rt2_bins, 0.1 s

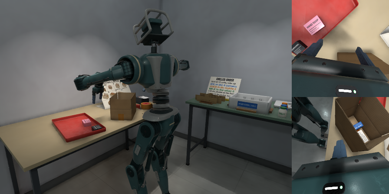R 325 -233 230, 0 67 -74, 94 25 23, 0. L 516 147 180, 20 3 -98, 45 -89 7, 105. Base. Camera -720 956 552, 63 -74 -24, -76 -65 0

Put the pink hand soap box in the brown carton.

0 128 128 128 128 128 128 255 126 146 115 124 136 156 11 128 128 128
